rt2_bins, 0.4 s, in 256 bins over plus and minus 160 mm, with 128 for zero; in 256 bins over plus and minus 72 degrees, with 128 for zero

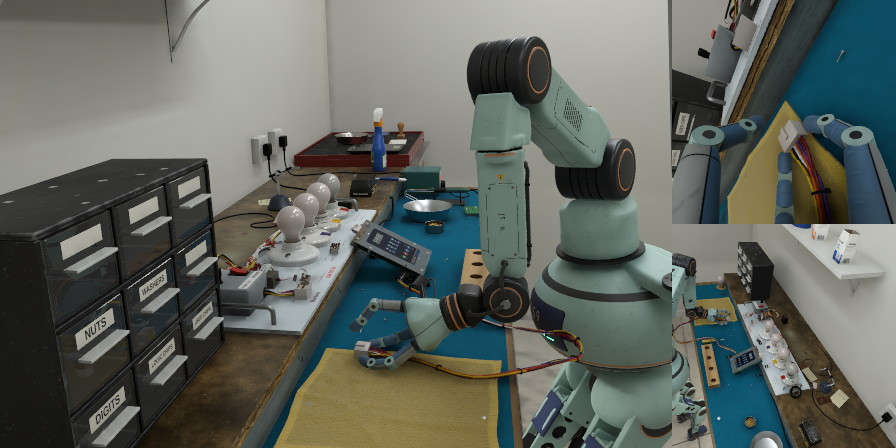R 464 159 889, 86 -31 -40, -37 15 -92, 50, tips 0 -33 147, 28 17 147, -27 17 146. Base. Camera 625 1166 1385, -11 -96 -27, -99 13 -4

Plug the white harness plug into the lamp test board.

0 129 128 127 128 128 128 211 128 139 128 120 123 127 137 120 128 128 128 128
